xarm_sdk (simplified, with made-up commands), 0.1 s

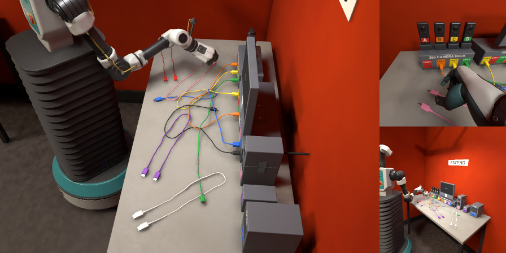R 583 -327 58, 52 23 -82, 41 -91 0, 17, tips 15 25 125, 15 70 125, 6 43 74, -10 40 66, -21 39 59. Base. Camera -367 -1384 1089, 42 54 -73, 79 -61 0
arm.set_servo_cartesian([583.4, -326.8, 57.9, -179.8, -34.6, 24.0])
arm.set_gripper_position(150)
arm.move_thumb(15.4, 24.7, 124.7)
arm.move_index(15.3, 70.0, 125.3)
arm.move_middle(6.4, 43.5, 74.4)
arm.move_ring(-9.8, 40.3, 65.8)
arm.move_little(-21.0, 39.1, 59.2)
base.move(0.0, 0.0, 0.0)

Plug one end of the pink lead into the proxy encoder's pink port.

arm.set_servo_cartesian([588.1, -325.9, 49.1, -179.8, -34.6, 23.5])
arm.set_gripper_position(143)
arm.move_thumb(15.4, 25.8, 124.7)
arm.move_index(15.3, 70.1, 125.3)
arm.move_middle(6.4, 43.4, 73.7)
arm.move_ring(-9.8, 40.4, 65.7)
arm.move_little(-21.4, 39.3, 59.0)
base.move(0.1, -0.1, 0.0)
